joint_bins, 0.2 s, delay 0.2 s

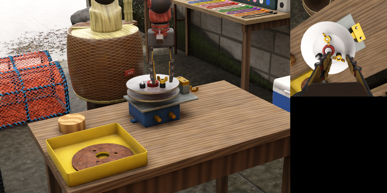R joints 19 33 23 72 0 52 -157, 685 -222 173, 0 0 -100, 67 74 1, 50. Torso joints 265. Base. Camera 1846 -1271 727, -71 59 -37, 65 76 -4

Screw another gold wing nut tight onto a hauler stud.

128 129 128 128 128 129 127 9 128 128 128 128
